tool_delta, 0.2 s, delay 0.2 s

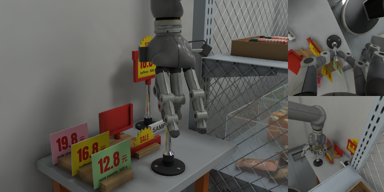R 56 232 654, 3 100 -8, 29 -8 -95, 7, tips 0 -17 175, 30 95 176, 0 14 177, -30 103 173. Base. Camera 363, 0 28 96, 100 0 0

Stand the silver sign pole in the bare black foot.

R500500501500500500505t500497500i500500501m500503500r500502499
